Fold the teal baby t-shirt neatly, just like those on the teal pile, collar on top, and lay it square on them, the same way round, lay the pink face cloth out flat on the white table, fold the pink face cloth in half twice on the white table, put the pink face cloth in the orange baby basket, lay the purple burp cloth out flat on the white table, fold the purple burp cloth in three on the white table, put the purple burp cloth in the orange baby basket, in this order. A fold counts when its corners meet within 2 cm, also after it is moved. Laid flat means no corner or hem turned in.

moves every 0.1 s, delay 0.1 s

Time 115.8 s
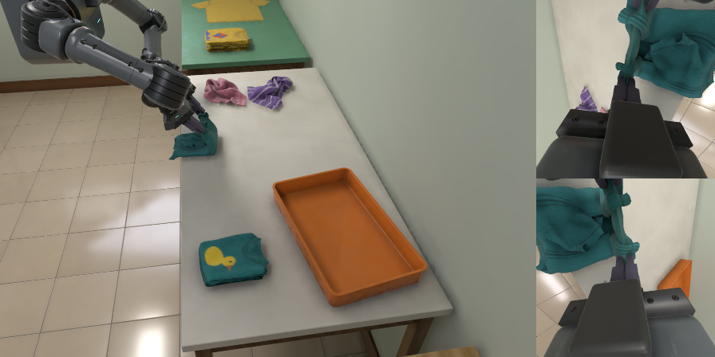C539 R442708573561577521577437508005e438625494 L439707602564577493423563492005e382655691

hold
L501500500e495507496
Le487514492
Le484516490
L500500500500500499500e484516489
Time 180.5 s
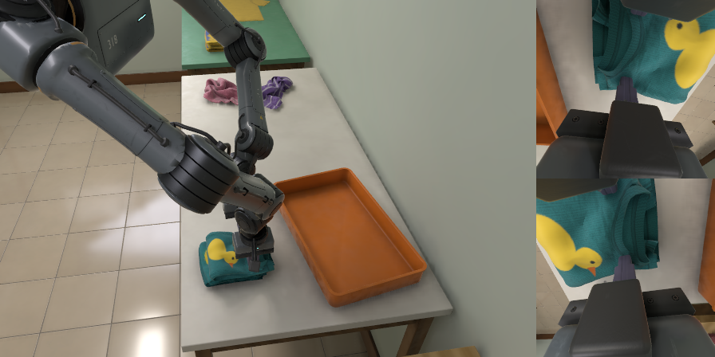C539 R491723432496599514597500524000e475599374 L484722459503599487403500476000e485618536

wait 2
R501500500 L501500500
R502500500 L502500501
R503500501 L502500501
R504501501 L502501501
R505501501 L503501501
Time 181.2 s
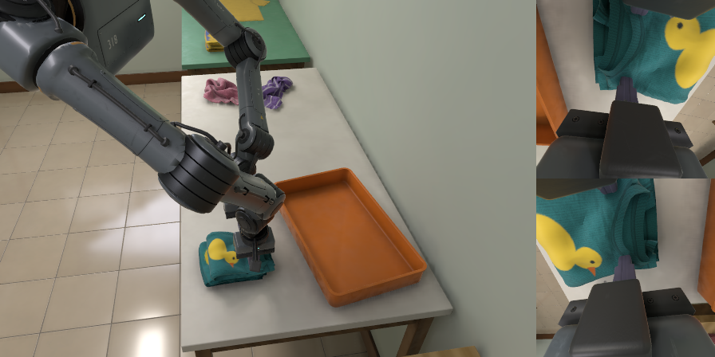C539 R492723432496599514597500524000e475599375 L484722459503599487403500476000e485618537

R505501502 L503500501
R504500502 L503500501
R503500501 L503500501
R504500501
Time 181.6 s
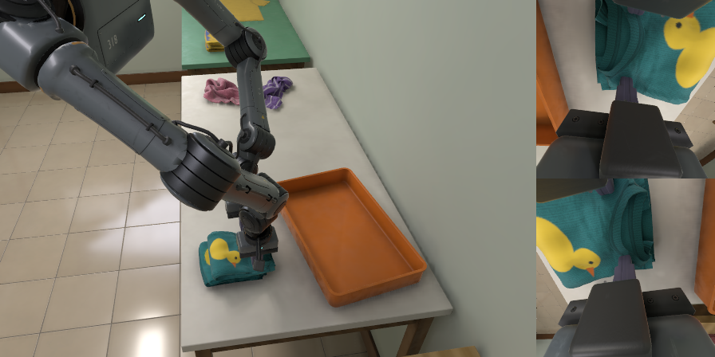C539 R493723433496599514597501524000e476599376 L485722459503599487403500476000e485618537

L502501500
R502501501
L501500500
R500500500
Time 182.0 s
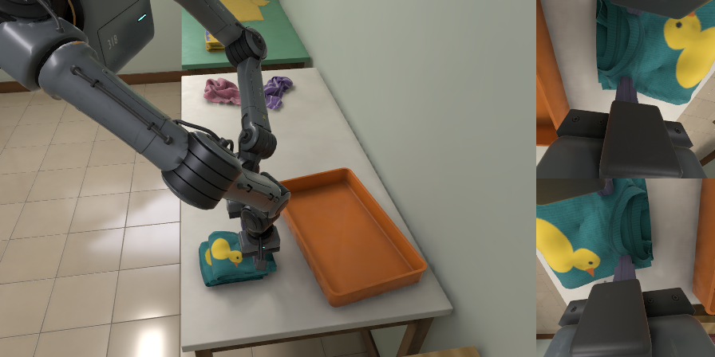C539 R495723433496599514597500524000e476599377 L486723459503599487403500476000e485618537

hold
hold
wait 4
R500501500 L500501500
R500502500 L500502500
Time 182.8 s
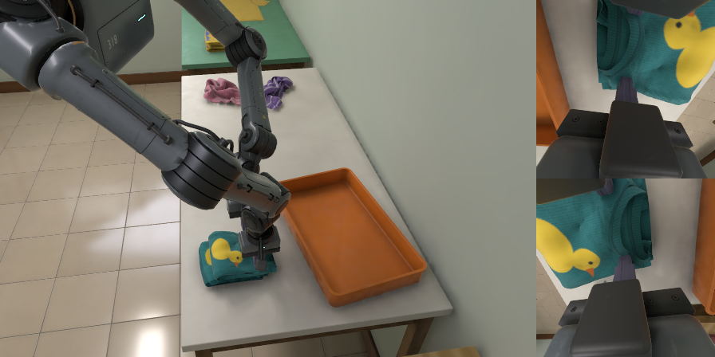C539 R495723433496599514597500524000e476599377 L486722460503599487403500476000e485617537

hold
R500501500 L499501500
R500501500
R499501500
L499501500
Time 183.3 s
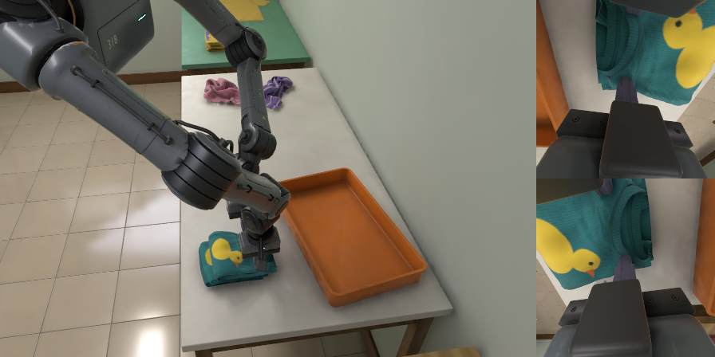C539 R495724433496599514597500524000e476600377 L486723459503599487403500476000e485618536

R497500499 L498500499
R496500499e501498499 L496500499
R495500498e501498499 L495500498
R494500499 L495500499
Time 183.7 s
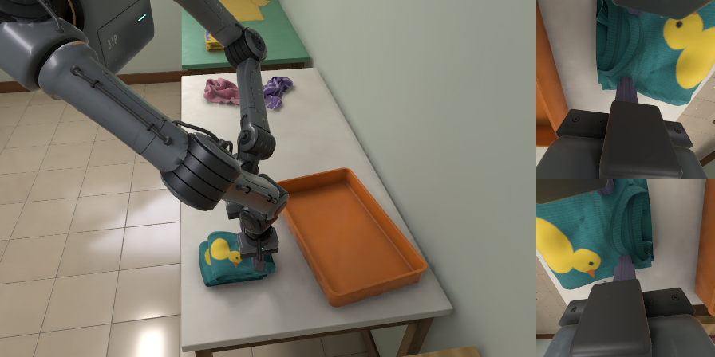C539 R494724433496599514597500524000e476600377 L485723459503599487403500476000e485618536

R494500498 L495500499
R494500499 L494501499
R495500499 L495500499
R495501499 L496500499
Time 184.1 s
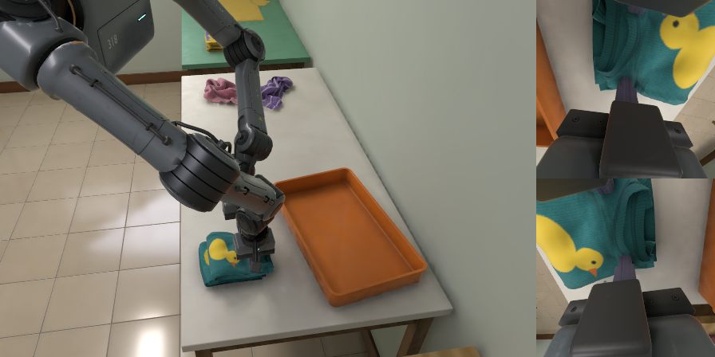C539 R491723432496599514597500524000e475599375 L483723459503599487403500476000e484619536

R496501499 L497500499
R497500499 L497500499
R498500499 L498500499
hold
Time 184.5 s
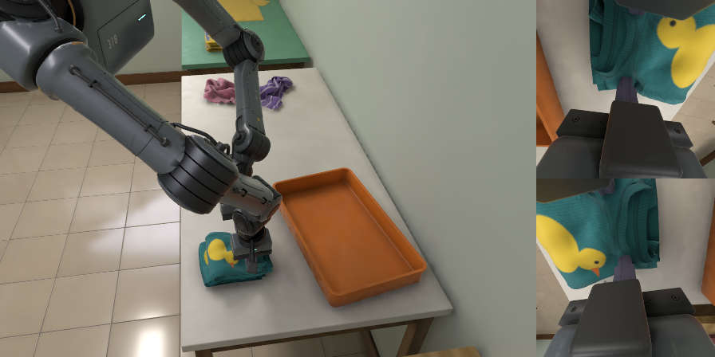C539 R490724432496599514597500524000e475599374 L482723458503599487403500476000e484619536

hold
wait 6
R498500500 L497500499
R496500499 L495500499
R495501498 L494500499
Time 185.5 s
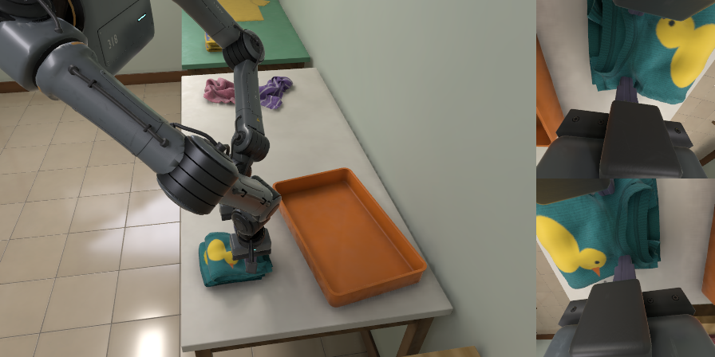C539 R489724432496599514597500524000e475599374 L481723458503599487403500476000e483619536

R496501499 L495500499
R497500499 L497501499
R497500499 L498501499
L498500499
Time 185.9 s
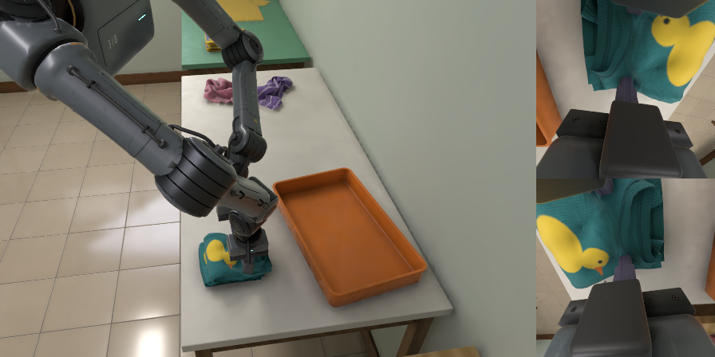C539 R487724431496599514597500524000e474600373 L479723458503599487403500476000e483620536

hold
R499499500 L499499500
R499498500 L500498500
R500498500 L501498500
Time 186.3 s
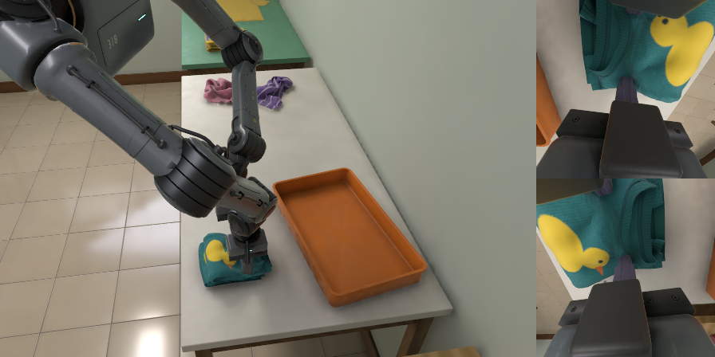C539 R487723431496599514597500524000e474600373 L478723457503599487403500476000e483620536

R501498500 L501498501
R502498500 L501499501
R502499501 L501499500
R502500501 L502500500
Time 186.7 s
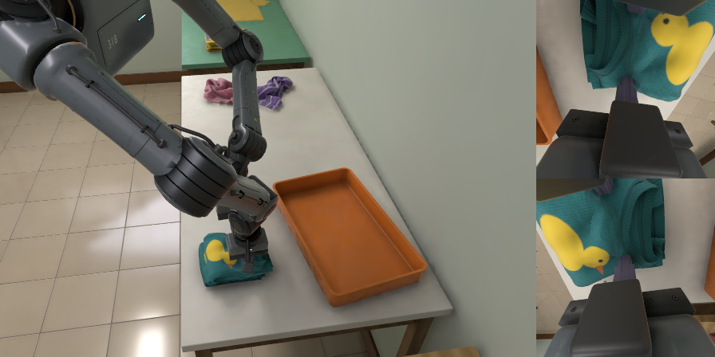C539 R487723431496599514597500524000e474599372 L479722458503599487403500476000e483619536

R503500501 L503500501
R503500501 L503500501
R504500501 L503500501
R504500501 L503500501
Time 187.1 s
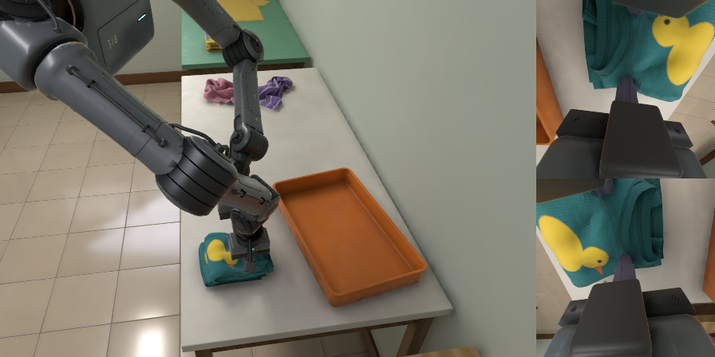C539 R489723432496599514597500524000e474599373 L480722458503599487403500476000e483619536

R503500501 L503500501
R503499501 L503500501
L502499500
R502497500 L502497500
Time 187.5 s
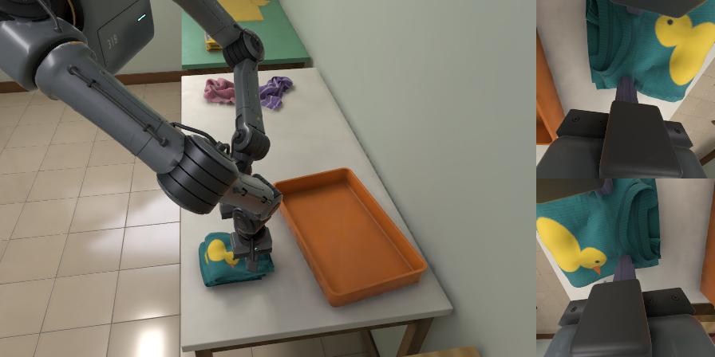C539 R490722432496599514597500524000e475599374 L481722458503599487403500476000e483619537

R501494500 L501494500
R501491500 L501491500e505496503
R501488500 L501488500
R501486500 L501486501
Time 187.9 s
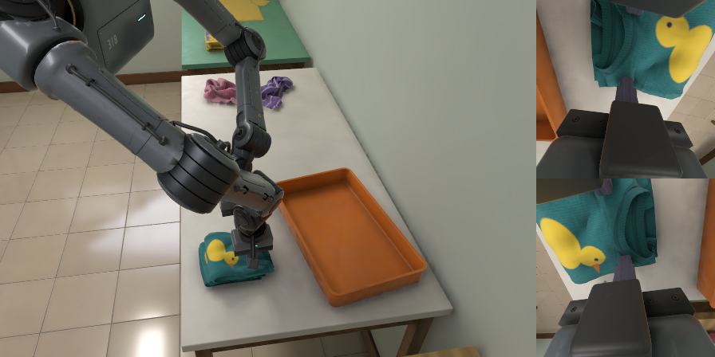C539 R490719432496599514597500524000e475598373 L482719458503599487403500476000e485618537

R501486500e505490497 L501486501
R502487500 L502487500
R504488501 L504487500
R506487501 L507487502
